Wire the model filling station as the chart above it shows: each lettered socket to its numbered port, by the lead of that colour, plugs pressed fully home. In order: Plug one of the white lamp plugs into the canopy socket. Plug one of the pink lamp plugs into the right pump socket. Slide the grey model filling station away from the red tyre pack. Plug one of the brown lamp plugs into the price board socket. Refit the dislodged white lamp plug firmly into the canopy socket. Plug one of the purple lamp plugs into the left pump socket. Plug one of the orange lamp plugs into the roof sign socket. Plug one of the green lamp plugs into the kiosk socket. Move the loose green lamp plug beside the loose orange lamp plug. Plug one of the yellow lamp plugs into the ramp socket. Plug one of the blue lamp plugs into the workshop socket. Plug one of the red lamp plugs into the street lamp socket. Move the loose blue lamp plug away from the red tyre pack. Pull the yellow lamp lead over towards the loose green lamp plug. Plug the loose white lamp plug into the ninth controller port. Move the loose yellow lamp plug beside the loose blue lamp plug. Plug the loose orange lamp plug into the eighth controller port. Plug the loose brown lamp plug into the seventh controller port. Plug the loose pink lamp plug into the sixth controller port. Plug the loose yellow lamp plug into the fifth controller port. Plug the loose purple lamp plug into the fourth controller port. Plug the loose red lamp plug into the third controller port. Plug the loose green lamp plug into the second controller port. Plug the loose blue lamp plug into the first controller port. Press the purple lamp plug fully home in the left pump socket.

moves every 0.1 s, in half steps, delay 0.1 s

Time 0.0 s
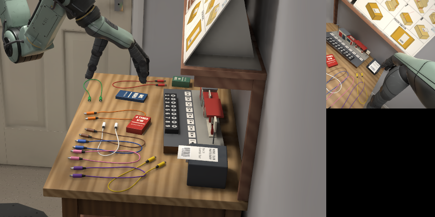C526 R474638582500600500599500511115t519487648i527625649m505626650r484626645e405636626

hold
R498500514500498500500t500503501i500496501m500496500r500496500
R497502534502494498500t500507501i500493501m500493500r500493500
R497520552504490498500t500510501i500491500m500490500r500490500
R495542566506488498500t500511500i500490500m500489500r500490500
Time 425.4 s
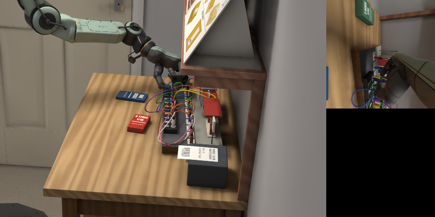C526 R519698699523565427595500530005t522539629i524573631m508552589r487548579e406634688

Ri500495500
Rt500501499i500495500
Rt500503500i500495500
Rt500504500i501495500
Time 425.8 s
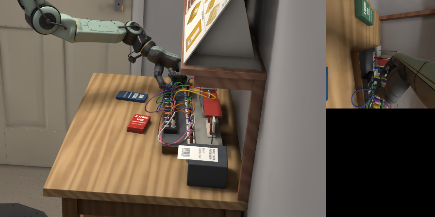C526 R519698699523565427595500530000t522541629i525567631m508552589r487548579e406634688

Rt500505500i501496500
Rt500501498i500498498
Rt501503497i501496496m500500498r500500498
Rt501506496i501494495m500500496r500500496
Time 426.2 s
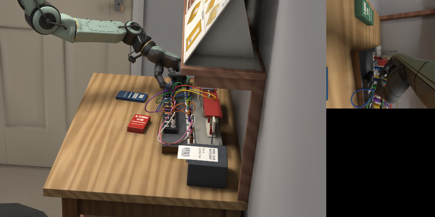C526 R519698699523565427595500530000t522542629i525566631m508552589r487548579e406634688

Ri501494497
Rm500500496r500500496
Rm500500496r500500497
Rm500500496r500500497
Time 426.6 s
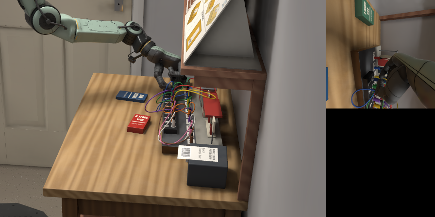C526 R519698698523565427595500530000t522541629i525566631m508552583r487548574e406634688

Rm500500496r500501497
Rt501509496i501492496m500500496r500501497
Rt502516492i503486492m500501497
R498500502t503522488i504481487r500501498
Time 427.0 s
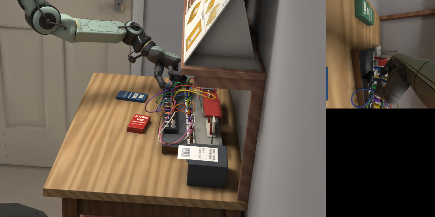C526 R519698699523565427595500530000t522541629i525566631m508552579r487549571e406634688

Rt503522487m500501498
R498502500t504523487i505479486r500501498
R498504500r500501498
R498506500r500501499
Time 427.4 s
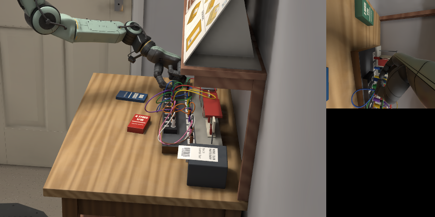C526 R519698699523565427595500530000t522542630i525566631m508554577r487550569e406634688

hold
hold
R498506500
R498508500
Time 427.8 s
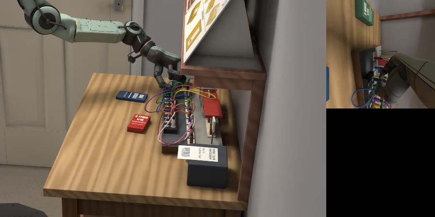C526 R519698699523565427595500530000t522542630i525566631m508554576r487551568e406634688

R496510500
R496514498
R496518498
R496520496
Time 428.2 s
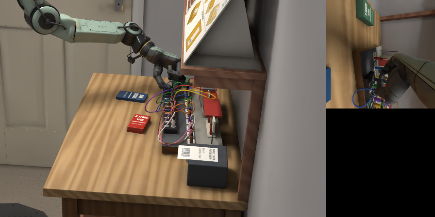C526 R518699699523564427595500530000t522542630i525565631m508554576r487551568e406634688

R496520496
R496520496
hold
hold
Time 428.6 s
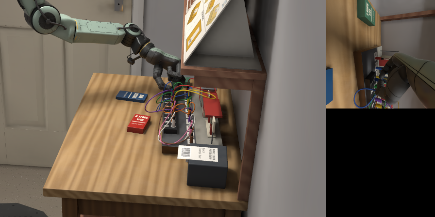C526 R518700699523565427595500530000t521542630i525566632m508554576r487551568e406634688

hold
hold
R498504498t502512494i502489494
R500500500t500499500i500499500
Ri500501500
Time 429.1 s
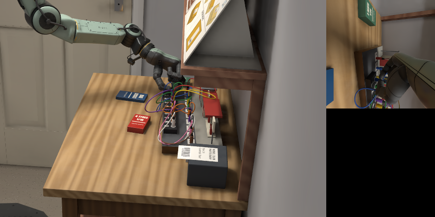C526 R518700699523565427595500530000t521542630i525565632m508554576r487551568e406634688

R500498502t500499500
R498494504t500498500i500502499
R498486510i500502500
R496480514t501496500i499507500m500499505r500498505
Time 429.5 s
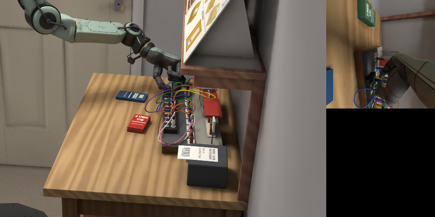C526 R518699700523565427595500530001t521540630i525567631m508554576r487551568e406634688

R494474520t501494500i499509500m500498508r500497507
R492466526t501491499i499510499m500498509r500497508
R491460530t501490499i499510499m500500507r500499506
R489454534t501491501i499509500m500501505r500500504
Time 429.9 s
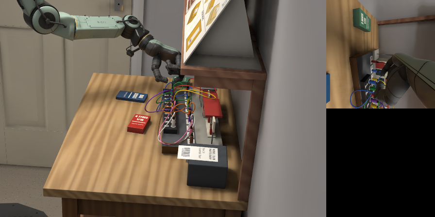C526 R516692706523565427595500530015t522531629i523579631m508551586r487548577e404634690

R489454536t500496500i499506500r500501503
R494470524t500500499
Rt500501499
R500500500t500501500m500500501
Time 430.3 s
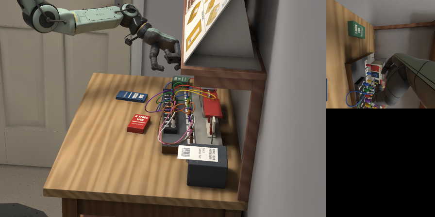C526 R515685711523565427595500530022t522527628i522585631m508552589r487549579e404634691

hold
hold
Rt516508503i500509503m499500507r500499502
Rt544529500i500537510m498513537r500499519
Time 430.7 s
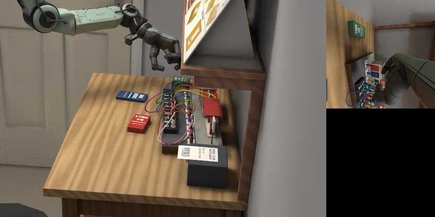C526 R515685711523565427595500530021t522528629i522585631m508552590r487549580e404634691

Rt557552487i505565500m496564560r496531556
Rt543568469i508567487m498616533r492592555
Rt506569459i511547477m500615492r492616519
Rt488548468i508521484r496588485
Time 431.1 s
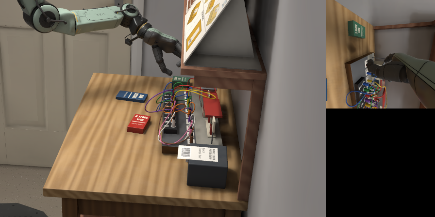C526 R515685711523565427595500530042t586588612i528657629m505641649r480607645e404634691

Rt491522481i505505495m501515489
Rt493505498i502496505m500489509r499511491
Rt495491512i502488511m500437526r501473516
Rt486482521i502474520m501386497r505408514
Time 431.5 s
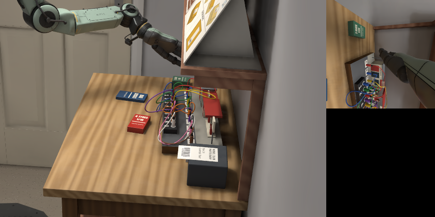C526 R515685711523565427595500530027t573622589i535666622m506670635r478668623e404634691

Rt476475521i502471519m501390447r508381469
Rt476481513i502478513m500436431r507415434
Rt481491505i501487506r503470436
Rt492497501
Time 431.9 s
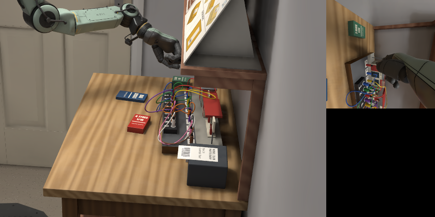C526 R515685711523565427595500530000t544596613i537634644m507548585r486545580e404634691

Rt498497502m500500492
R500496498t500497501
R498478486502502500500
R493460470506502500500t500499499
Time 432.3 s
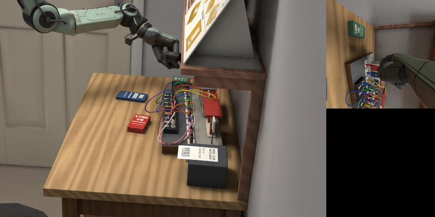C526 R514683710522565427595500530000t542594614i537632645m507548577r486545571e403634690

R491444450512504502500t500499499
R489436432520508506500
R493444418532512511500
R494456406544516513500
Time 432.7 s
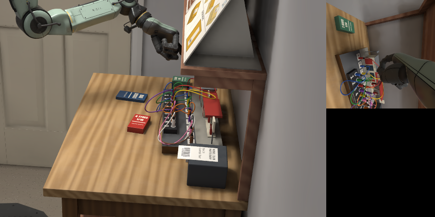C526 R512672699518574436596499526000t542593613i537632645m507548577r486545571e399637685

R496468406548518515500
R496480414548518515500
R498488418548518515500
R501492420548518515500
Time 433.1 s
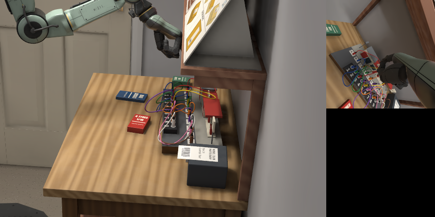C526 R511667680502594466599503514000t542593613i537632645m507548577r486545571e400637675

R501496420550518513500
R500504416548518513500
R504518400540514513500
R508532392530510509500
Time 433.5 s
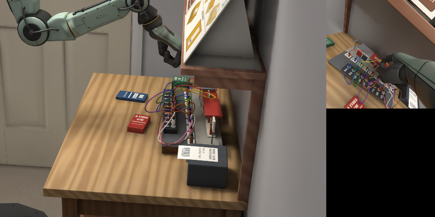C526 R511668660488599507599512504000t542593613i537632645m507548577r486545571e407635663

R511558424516506506500
R511578464
R510570496
R506552514498502498500
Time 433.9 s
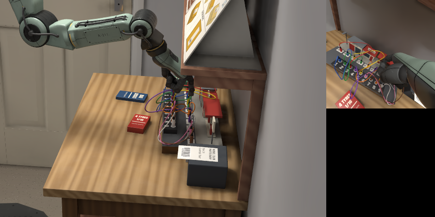C526 R513683649485598515599515502000t542593613i537632645m507548577r486545571e409634658

R504530514
R502512506498500498500
hold
hold
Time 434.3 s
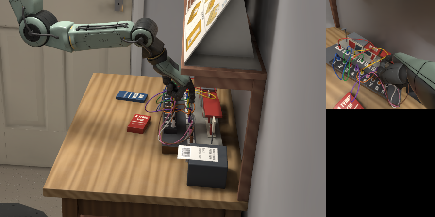C526 R514687651486598515599514501000t542593613i537632645m507548577r486545571e409634659

hold
hold
hold
R498514500
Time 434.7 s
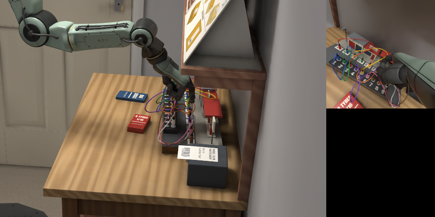C526 R514686651486598514599514501000t542593613i537632645m507548577r486545571e408634659

R498526500498500500500
R500528502
R500522502
R500514500
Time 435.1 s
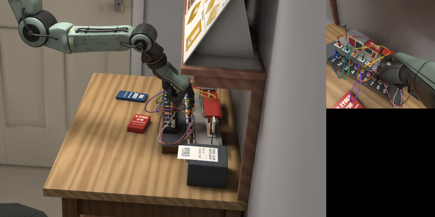C526 R514692651486598514599514501000t542593613i537631645m507548577r486545571e408634659

hold
Ri499500501
hold
hold
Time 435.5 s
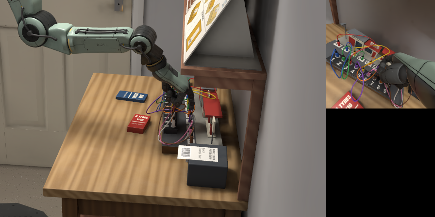C526 R514692651487598514599513501000t542593613i537632645m507548577r486545571e408635659

hold
Ri501500500
R498504502
R498508502
R500514502i501499500
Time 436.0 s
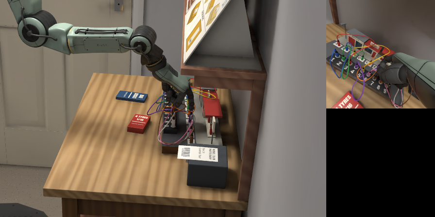C526 R513693651487598514599513501000t542593613i536633645m507548577r486545571e408635659

R500516502
R498514502
R496514502i501498501
R496516502i501497501
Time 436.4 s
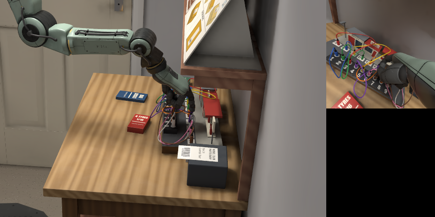C526 R514695651487598514599513501000t542593613i537634644m507548577r486545571e408635659

R498518502i501496501m500501500
R498518502i501495501
R496520500i500495502
R494520500i499495502m500500501
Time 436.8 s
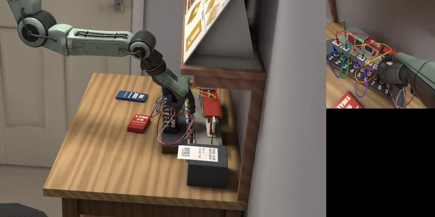C526 R514696651488598514599512501000t542593613i539634644m507549577r486545571e408635659

R494518502
Ri498493503
Ri498493503
Ri497492503
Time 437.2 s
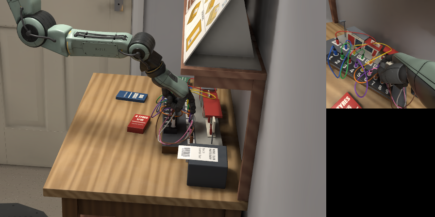C526 R514697651490598514599510501000t542593613i539634644m507549578r486545571e407635659

R494510502t499500501i497492503
R494502502i497492503
R494494502i498492503m501499499
R494490502i498493503
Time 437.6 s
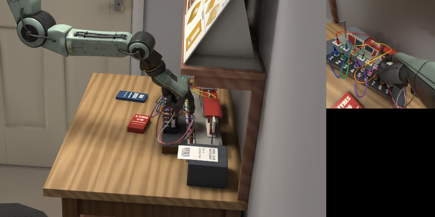C526 R514696651489598514599511501000t541593614i537631645m507549578r486545571e407635659

R496492502t501500499m500500499
R496496502i500496501m499500500
Ri501497501
Ri501498500
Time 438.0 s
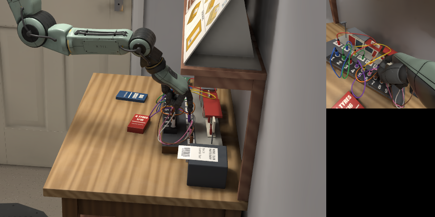C526 R513694651487598514599513501000t541593613i535628646m507548577r486545571e407635659

Ri502499500
Ri502499500
hold
Ri502499501
hold
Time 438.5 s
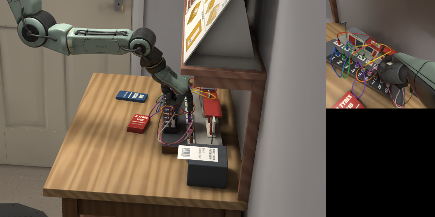C526 R513694651486598514599514501000t542593613i537631646m507548577r486545571e407635659

Ri501499500
Ri501499500
hold
R500500506
R500500512
R500502514i501499500
R500502514
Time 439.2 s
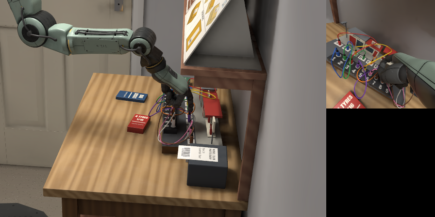C526 R513694653486598514599514501000t542593613i537631645m507548577r486545571e407635660

R498504510
R498506504
R498508502i502500500
hold
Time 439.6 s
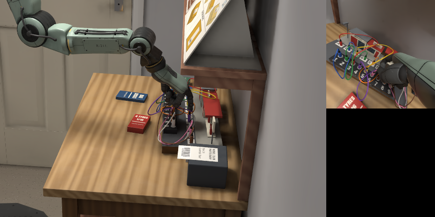C526 R513695654487598514599513501000t542593613i537632645m507548577r486545571e407635660

Ri502499501
hold
R500504500
hold
R500504500500498502500
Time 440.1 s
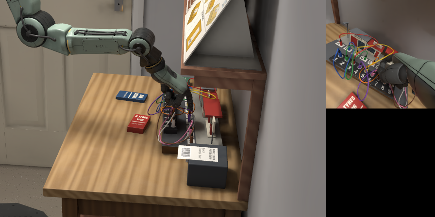C526 R513695654487598514599513501000t542593613i537632645m507548577r486545571e406635660

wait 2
R500504498i501498500
R500504496
R500504494
R500504490
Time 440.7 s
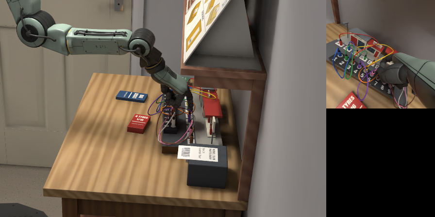C526 R513695654487598514599513501000t542593613i538632645m507548577r486545571e406635660

R500504490
R500502490i499497501
hold
Ri498497502
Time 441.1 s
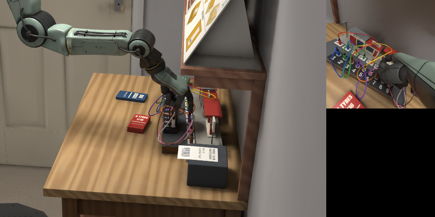C526 R513695652487598514599513502000t542593613i539632644m507548577r486545571e407635660

hold
Ri498497502
Ri498497501
hold
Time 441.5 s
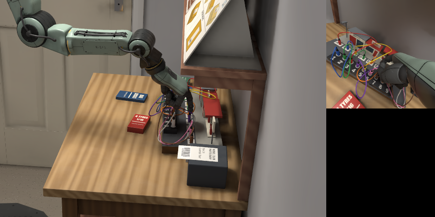C526 R513695652487598514599512502000t542593613i537632645m507548577r486545571e407635659

R500506496
R498508494
R498508494
R498508494
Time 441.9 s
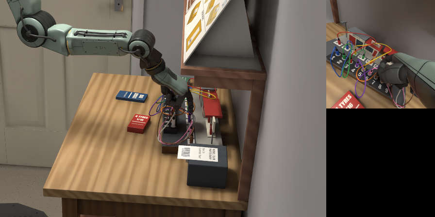C526 R513695651488598514599512502000t542593613i537632645m507548577r486545571e407635659

R500508492
R500506492
hold
hold
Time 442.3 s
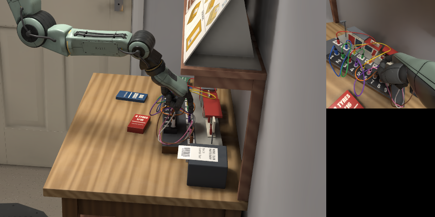C526 R513695650488598514599512502000t542593613i537632645m507548577r486545571e407635659

hold
R498508500
R498510502
R496512502
R496512502
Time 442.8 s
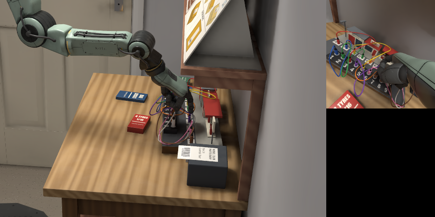C526 R513696650488598514599512502000t542593613i537632645m507548577r486545571e407635659

R496514502
Rt499500501
R496512500
Rm501501500
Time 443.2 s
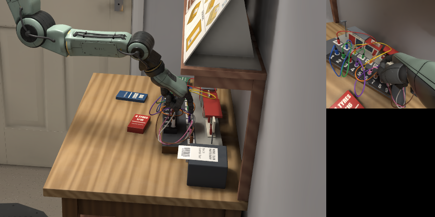C526 R513696651489598514599511501000t541593613i537633645m507548577r486545571e407635659

hold
Ri499495502
hold
Rt501500500
R498504500
R500496502i499494502m499499501
R500488502m499499500
R498480498
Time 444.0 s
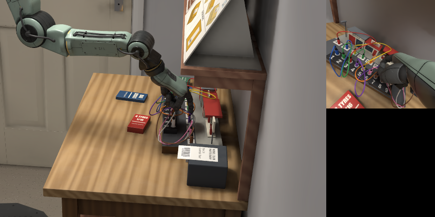C526 R513695651488598514599512501000t542593614i536631645m507548577r486545571e407635659

R500468494
R502456492i501503499
R500450490i501504499
R500450492i501504499
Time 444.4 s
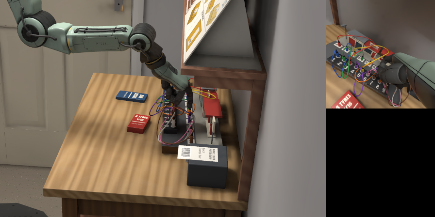C526 R513687650487598514599513501000t542593614i537629646m507548577r486545571e408635659

R500468496
R500490498
hold
hold
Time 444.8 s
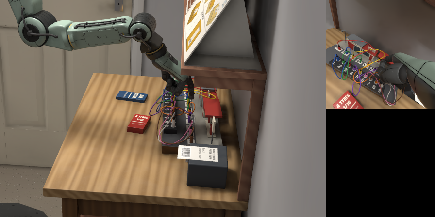C526 R513682649486598514599513501000t542593614i537632645m507548577r486545571e408634658

R488482500
R472466501
R448462503500496498500
R424466507498488496500
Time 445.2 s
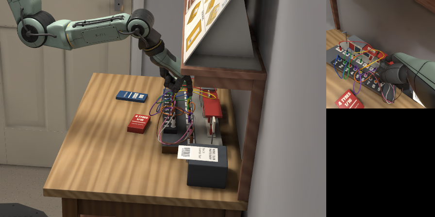C526 R509677649487598513599513502000t542593614i537632645m507548577r486545571e403636659

R404474512494472492500
R392482516492456488500
R388490518492452486500
R390498518492454488500
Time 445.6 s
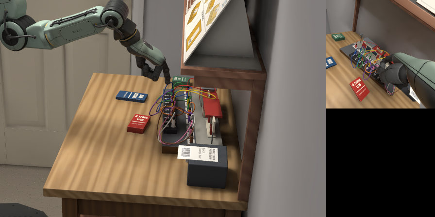C526 R490672651492599507598506521000t542593614i537632645m507548577r486545571e389640662

R398506518494462492500
R412510516496474494500
R434510511498486498500
R452510507500494500500
